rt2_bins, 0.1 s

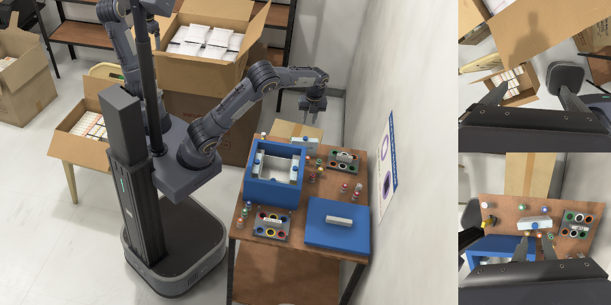R 495 -387 208, 0 0 -100, 67 -75 0, 28. L 311 455 292, 0 0 -100, 0 -100 0, 110. Base. Camera -754 -1111 1436, 51 48 -72, 71 -71 2

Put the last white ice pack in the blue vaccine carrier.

0 128 128 125 128 128 128 173 128 128 128 128 128 128 0 128 128 128
